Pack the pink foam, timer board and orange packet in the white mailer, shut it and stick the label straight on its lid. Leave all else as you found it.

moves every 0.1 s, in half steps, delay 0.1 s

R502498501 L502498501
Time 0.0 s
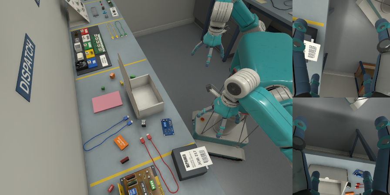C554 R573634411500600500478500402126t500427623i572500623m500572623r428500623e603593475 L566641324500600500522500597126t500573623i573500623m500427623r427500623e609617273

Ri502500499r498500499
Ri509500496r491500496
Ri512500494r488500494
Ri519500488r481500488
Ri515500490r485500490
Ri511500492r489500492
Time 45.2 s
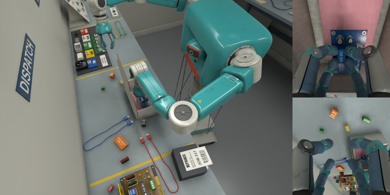C554 R442632437504597476582483445040t500473623i527500623m500526623r473500623e489591501 L487676374500600500542500591017t500515622i515500622m500485622r485500622e527620313

L503528499i489502495r511502495
L502514501i489502495r511502495
Li489502495r511502495
Li489502495r511502495
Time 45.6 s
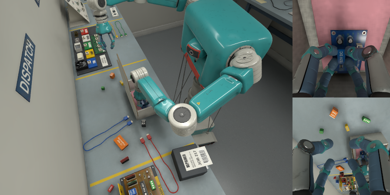C554 R442632437504597476582483445040t500473623i527500623m500526623r473500623e489591501 L487683374500600500542500591017t500515622i515500622m500485622r485500622e527624313

Li489502495r511502495
Lt500494497i491501496m500508496r508501496
Lt500498499i497500499m500503499r503500499
Lt500501500i501500500m500499500r499500500
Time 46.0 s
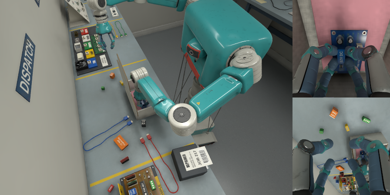C554 R442632437504597476582483445040t500473623i527500623m500526623r473500623e489591501 L487683374500600500542500591017t500515622i516500623m500485623r485500622e527624313

Lt500502500i502500500m500498500r498500500
Lt500503500i503500500m500497500r497500500
Lt500504500i504500500m500496500r496500500
Lt500514500i514500500m500486500r486500500
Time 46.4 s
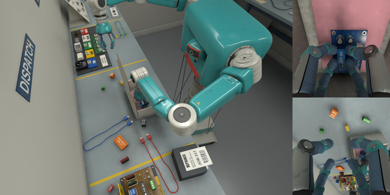C554 R442632437504597476582483445040t500473623i527500623m500526623r473500623e489591501 L487683374500600500542500591022t500518622i518500623m500482623r482500623e527624313

Lt500515500i516500500m500484500r484500500
hold
Li507500500m500493500
hold
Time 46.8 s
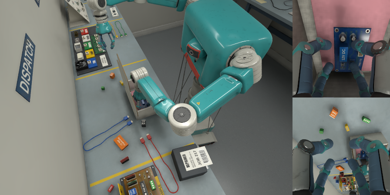C554 R442632437504597476582483445040t500473623i527500623m500526623r473500623e489591501 L487683374500600500542500591051t500532622i532500623m500468623r468500623e527624313

Lt500501501
L502494501
L502474501
L502452501t500501500
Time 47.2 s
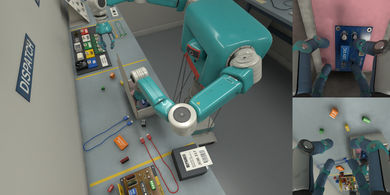C554 R442632437504597476582483445040t500473623i527500623m500526623r473500623e489591501 L487682374500600500542500591055t500534623i534500623m500466623r465500623e527624313

L503432499
L505422496
L519430476
L537446454
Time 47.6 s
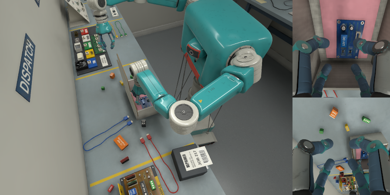C554 R442632437504597476582483445040t500473623i527500623m500526623r473500623e489591501 L487670374500600500542500591056t500535623i534500623m500466623r465500623e527617312

L550468429505496507500
L555488416511492513500
L556498409515490514500
L548502406515488514500
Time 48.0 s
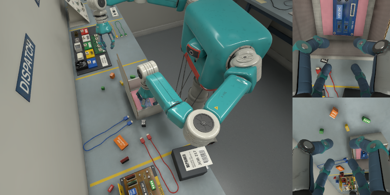C554 R442632437504597476582483445040t500473623i527500623m500526623r473500623e489591501 L496662360495600504539498592056t500535623i534500623m500466623r465500623e540612297

L536502404511488513500
L523502399511488510500
L501500402508488506500
L476500402505486503500
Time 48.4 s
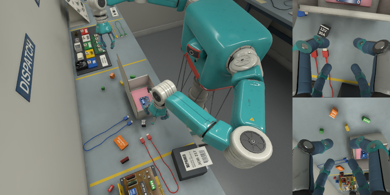C554 R442632437504597476582483445040t500473623i527500623m500526623r473500623e489591501 L504663339484598513531493595056t500535623i534500623m500466623r465500623e566608283

L451500416504488500500
L431500429501488498500
L414498449498488495500
L404496469497486492500
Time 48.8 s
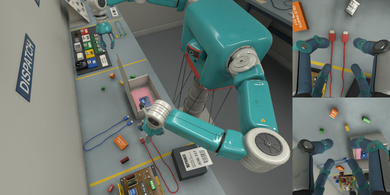C554 R442632437504597476582483445040t500473623i527500623m500526623r473500623e489591501 L494664320482597515522489597056t500535623i534500623m500466623r465500623e569608282

L399496491494486490500
L400496507490488488500
L404498520489488487500
L412500527487488486500
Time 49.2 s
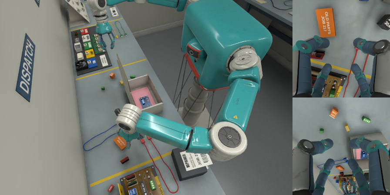C554 R442632437504597476582483445040t500473623i527500623m500526623r473500623e489591501 L472664317489599510512491599056t500535623i534500623m500466623r465500623e548613291

L428504530487490486500
L446508526488492489500
L472506515492494494500
hold
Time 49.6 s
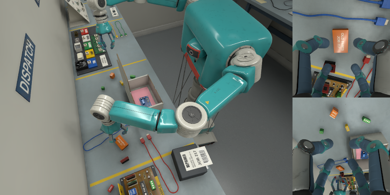C554 R442632437504597476582483445040t500473623i527500623m500526623r473500623e489591501 L456666323500600501505499600056t500535623i534500623m500466623r465500623e529613309

hold
L503498499
L503502499t500504500i505500500m500495500r496500500
L514522491t500513500i513500500m500487500r487500500
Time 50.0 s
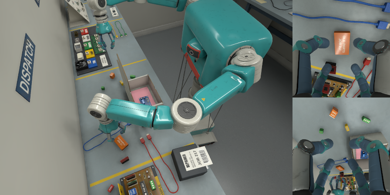C554 R442632437504597476582483445040t500473623i527500623m500526623r473500623e489591501 L455666324500600500504500600056t500535623i534500623m500466623r465500623e527613311

L523544482t500515500i516500500m500484500r485500500
L523558481i512500500m500488500r488500500
L518560487
L512556495
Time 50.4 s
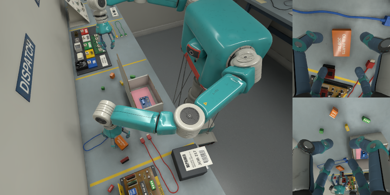C554 R442632437504597476582483445040t500473623i527500623m500526623r473500623e489591501 L459675321500600500503500600084t500549623i548500623m500452623r452500623e530617308

L506548496
L503540499
L502530501
L502514501
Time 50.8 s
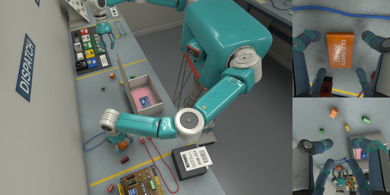C554 R442632437504597476582483445040t500473623i527500623m500526623r473500623e489591501 L460686320500600500503500600087t500551623i550500623m500450623r450500623e531622308

hold
L502498501
hold
Lt500495500i496500500m500504500r505500500
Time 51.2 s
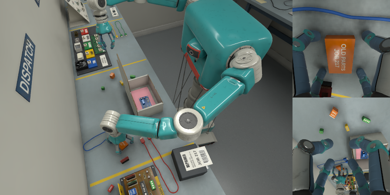C554 R442632437504597476582483445040t500473623i527500623m500526623r473500623e489591501 L460689320500600500503500600087t500551623i550500623m500450623r450500623e531624308

Lt500487500i488500500m500512500r512500500
Lm500512500r512500500
Lt500489500i488500500m500512500r512500500
Lt500495500i495500500m500504500r504500500
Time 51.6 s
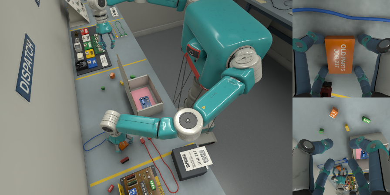C554 R442632437504597476582483445040t500473623i527500623m500526623r473500623e489591501 L460688320500600500503500600070t500541623i542500623m500458623r458500623e531624308

Lt500496499i494500499m500506499r506500499
Lt500493499i490500498m500511498r511500498
Lt500491498i487500497m500514497r514500497
L503494499
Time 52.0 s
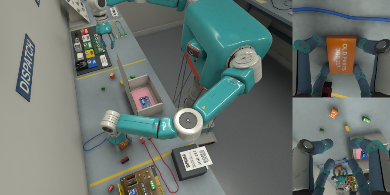C554 R442632437504597476582483445040t500473623i527500623m500526623r473500623e489591501 L460688320500600500503500600060t500537623i536500623m500464623r464500623e531624308

L503478499r512500497
L505458498
L522442493
L541436490
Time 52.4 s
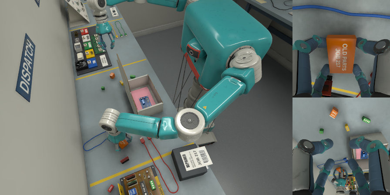C554 R442632437504597476582483445040t500473623i527500623m500526623r473500623e489591501 L461683320500600500503500600058t500536623i536500623m500464623r464500623e532621307

L567440483502502501500
L586448481502506501500
L599456481502508501500
L605464489503510499500
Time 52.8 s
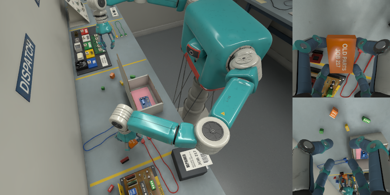C554 R442632437504597476582483445040t500473623i527500623m500526623r473500623e489591501 L476671316499600500506500600058t500536623i536500623m500464623r464500623e544615295

L607470501503510499500
L604472515502510501500
Re500498500 L588476543502512501500e557468477
L569478571503512499500
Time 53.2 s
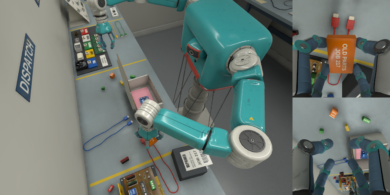C554 R442632437504597476582483445040t500473623i527500623m500526623r473500623e489591501 L498665317498600501514499599058t500536623i536500623m500464623r464500623e563608284

L540480593503510499500
L514484604500510500500
L494488607500512500500
L484490606500512500500
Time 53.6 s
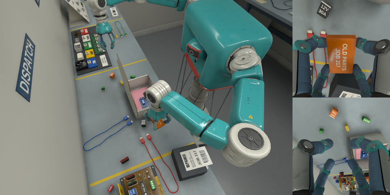C554 R442632437504597476582483445040t500473623i527500623m500526623r473500623e489591501 L505662337498600502522499597058t500536623i536500623m500464623r464500623e561606285

L476490604500510500500
L469490603500510500500
L465490603500510500500
L463492602500510500500e420504576
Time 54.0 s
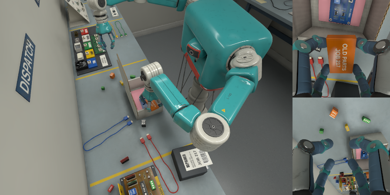C554 R442632437504597476582483445040t500473623i527500623m500526623r473500623e489591501 L499660360499600502530499595058t500536623i536500623m500464623r464500623e542611296

L460492599500510500500e426498583
L458492595498512499500
L460494587498510499500
L461496576500508500500
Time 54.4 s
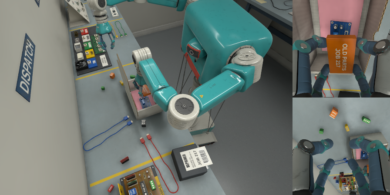C554 R442632437504597476582483445040t500473623i527500623m500526623r473500623e489591501 L490659381500600501538499593058t500536623i536500623m500464623r464500623e525611314

L467500560499508502500
L474504545499506502500
L487502525
hold
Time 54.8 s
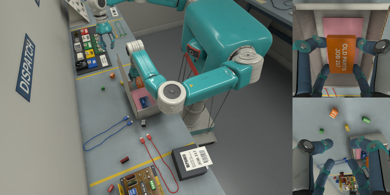C554 R442632437504597476582483445040t500473623i527500623m500526623r473500623e489591501 L484660394500600500542500591058t500536623i536500623m500464623r464500623e518611328

hold
hold
L503520499m499512497
L505546496m499512497
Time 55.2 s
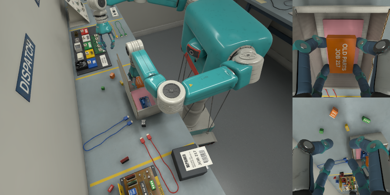C554 R442632437504597476582483445040t500473623i527500623m500526623r473500623e489591501 L483660394500600500542500591058t500536623i536500623m500464623r464500623e517611329

L505562496m499512497
L504566497m499511497
L502562501i490500498m499511497
L502556501m499511497
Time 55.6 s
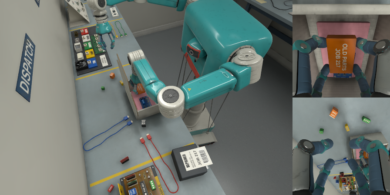C554 R442632437504597476582483445040t500473623i527500623m500526623r473500623e489591501 L484674393500600500542500591058t500536623i536500623m500464623r464500623e518618328

L502546501m499511497
L503532499m499511497
L503516499m498511497
Lm498511497
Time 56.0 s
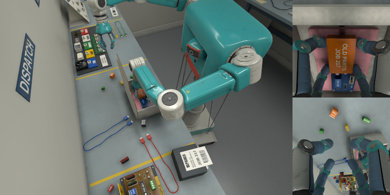C554 R442632437504597476582483445040t500473623i527500623m500526623r473500623e489591501 L484684393500600500542500591058t500536623i536500623m500464623r465500623e519623329

Lm498511497
L502498501m498511497
Lt500494498i492500498m499509498r509500498
Lt500498500i497500500m500503500r503500500
L502498501500500500500t500501500i501500500m500499500r499500500
Lt500502500i502500500m500498500r498500500
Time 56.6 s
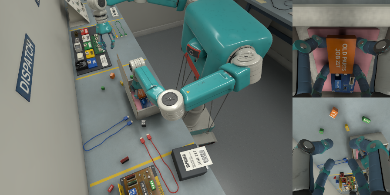C554 R442632437504597476582483445040t500473623i527500623m500526623r473500623e489591501 L484684393500600500542500591060t500537623i536500623m500464623r464500623e519624329

Lt500503500i503500500m500497500r497500500
Lt500504500i504500500m500496500r496500500
Lt500508500i508500500m500492500r491500500
Lt500506500r490500500
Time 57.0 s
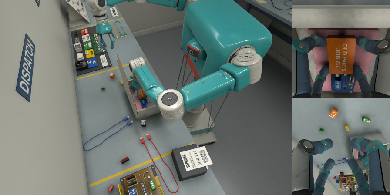C554 R442632437504597476582483445040t500473623i527500623m500526623r473500623e489591501 L484684393500600500542500591067t500540623i540500623m500460623r461500623e519624329

hold
Li502500500m500498500r497500500
L502492501r500500501
L502472501
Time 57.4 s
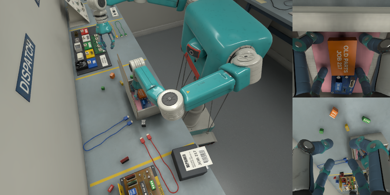C554 R442632437504597476582483445040t500473623i527500623m500526623r473500623e489591501 L484684393500600500542500591078t500545623i546500623m500454623r453500623e519624329

L502448501r501500500
L500428500
L504416497
L515412480
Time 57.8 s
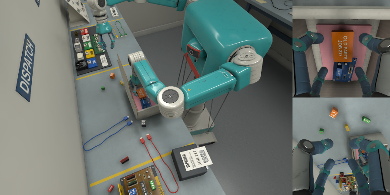C554 R442632437504597476582483445040t500473623i527500623m500526623r473500623e489591501 L484672393500600500542500591078t500545623i546500623m500454623r454500623e518619329

L526414462500496500500
L538424439503484504500
L546438424508472506500
L547444416512462508500
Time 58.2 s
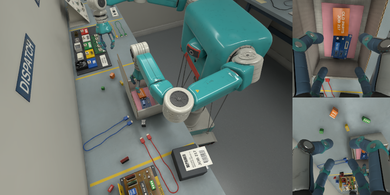C554 R442632437504597476582483445040t500473623i527500623m500526623r473500623e489591501 L490655383498600501535499594078t500545623i546500623m500454623r454500623e522609319

L546446416512458506500
L542448414512456504500
L539450412513456502500
L531448408513456500500
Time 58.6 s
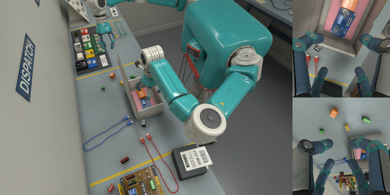C554 R442632437504597476582483445040t500473623i527500623m500526623r473500623e489591501 L499644364491599509504491600078t500545623i546500623m500454623r454500623e538604300

L523448406513456497500
L504450405512456495500
L480454411512458495500
L449464424511458492500
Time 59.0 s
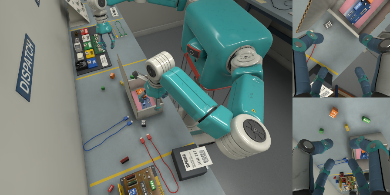C554 R442632437504597476582483445040t500473623i527500623m500526623r473500623e489591501 L501633344489598516471482594078t500545623i546500623m500454623r454500623e557598287

L422472442511458492500
L402484463510458489500
L395492482508456488500
L399500495506458488500
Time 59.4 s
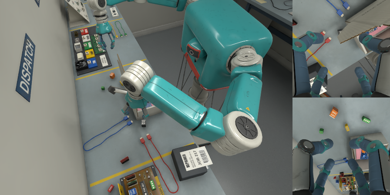C554 R442632437504597476582483445040t500473623i527500623m500526623r473500623e489591501 L483629333491597521442478578078t500545623i546500623m500454623r454500623e553598289

L404502502506462488500
L418504507504468488500
L435504509503474490500
L463500506500484496500
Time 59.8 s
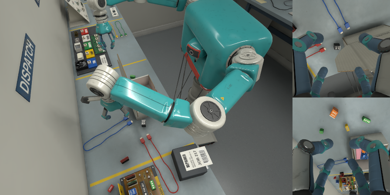C554 R442632437504597476582483445040t500473623i527500623m500526623r473500623e489591501 L464630334496597524421482559078t500545623i546500623m500454623r454500623e536598302

hold
hold
hold
B499500501
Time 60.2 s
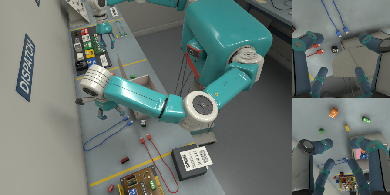C554 R442632437504597476582483445040t500473623i527500623m500526623r473500623e489591501 L461630334496597523418483555078t500545623i546500623m500454623r454500623e532598307

B494500511
B484500528
R508494497 L510494498 B475500544
B471501551
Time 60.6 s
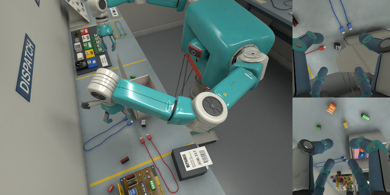C554 R445633431506597476584483449040t500473623i527500623m500526623r473500623e489591499 L469631329495597523416484551078t500546623i546500623m500454623r454500623e539598306

L504496500 B474502551
B481504544
B492505530
hold
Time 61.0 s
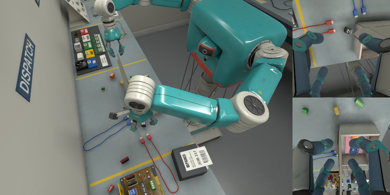C554 R456632420508597477589483458040t500473623i527500623m500526623r473500623e492591491 L490630321492597522411483542078t500546623i546500623m500454623r454500623e563598304

R496500503 L496498503
R502496505
hold
hold
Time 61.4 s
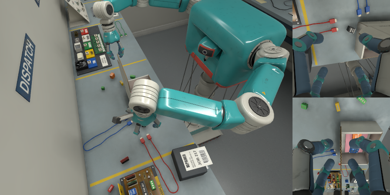C554 R456632417508597477590483460040t500473623i527500623m500526623r473500623e491591489 L492630319492597522410483540078t500546623i546500623m500454623r454500623e566598304

L498500499
hold
hold
R504498500t500501500i499500500m500499500r501500500 L502496505t500499500i499500500m500501500r501500500 B500500500
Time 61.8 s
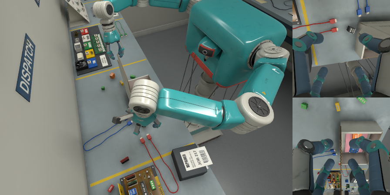C554 R455632417508597477590483460040t500473623i527500623m500526623r473500623e491591489 L491631319492597522410483540078t500546623i546500623m500454623r454500623e566598304

R502506496t500502499i498500499m500498499r503500499 L493494523t500491500i491500500m500510500r509500500
R502514492t500506498i492500497m500492497r508500497 L483494543t500488500i488500500m500512500r512500500
R505518491t500501500i499500500m500499500r501500500 L474492559t500488500i488500500m500512500r512500500
R505518491501500498500t500503499i496500499m500496499r505500499 L472492567500502500500t500488500i488500500m500512500r512500500
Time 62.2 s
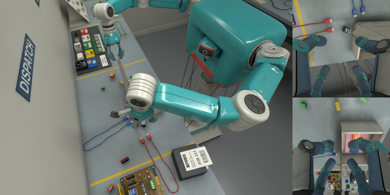C554 R456634416508597477590483460032t500477622i523500622m500522621r478500622e491592488 L489630325492597522410483540060t500536623i537500623m500463623r462500623e564598306

R504518493t500500501i501500502m500501502r499500502 L473500569t500488500i488500500m500512500r512500500
R504518493t500502500i498500500m500498500r502500500 L474512563t500497500i497500500m500503500r503500500
R505518494t500500501i501500501m500501501r499500501 L482530545502500501500t500496498i493500498m500507498r507500498
R505516496t500502500i496500499m500496499r504500499 L492544525t500497500i497500500m500503500r503500500
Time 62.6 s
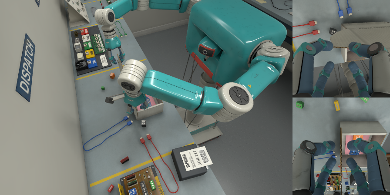C554 R456639414509597478590482460031t500478623i522500623m500522622r478500623e490594486 L483632339492597522410483541040t500526623i528500623m500473623r472500623e557598313

R505514496t500500501i501500501m500501501r499500501 L500546513t500498500i497500500m500503500r503500500
R504512497r499500500 L502536510t500496499i494500498m500506498r506500498
L501518507t500499500i498500500m500502500r502500500
Ri501500500m500501500 L501504503t500499500i498500500m500502500r502500500
